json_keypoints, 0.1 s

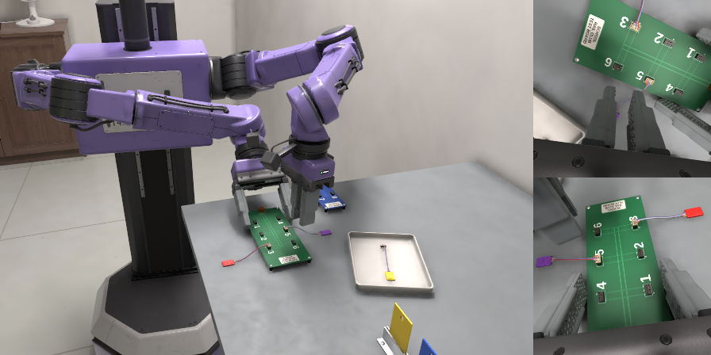R 501 234 21, 77 8 -63, 11 -99 0, 79. L 556 288 58, 3 -4 -100, -95 -33 -2, 17. Camera 1236 74 519, -86 18 -48, 20 98 1
{"right": {"points": [408.0, 224.5, 96.8, 495.3, 283.7, 21.1, 506.1, 185.2, 21.4]}, "left": {"points": [551.8, 292.1, 178.1, 538.4, 281.6, 57.9, 573.3, 293.6, 58.6]}}

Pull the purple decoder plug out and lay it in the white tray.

{"right": {"points": [410.2, 224.9, 88.2, 496.2, 278.9, 10.3, 505.9, 190.3, 10.6]}, "left": {"points": [543.9, 262.9, 168.5, 525.5, 258.6, 48.6, 562.0, 264.4, 48.5]}}
